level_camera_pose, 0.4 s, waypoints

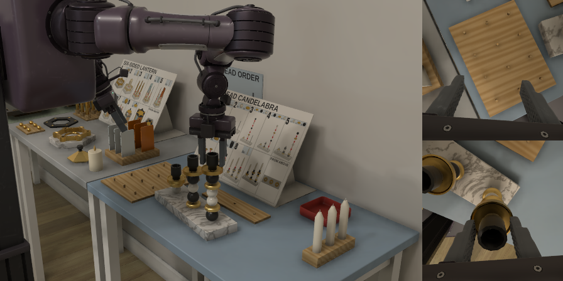R 4 504 1238, 0 100 -1, 94 -1 -33, 42. L -285 512 1567, 44 90 7, 16 0 -99, 70. Base. Camera 709, 0 34 94, 100 0 0
R501626559500600499594499467042 L429628642544590507516500401070 B500500500

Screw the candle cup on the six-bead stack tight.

R501626559501600500595500531023 B501500500
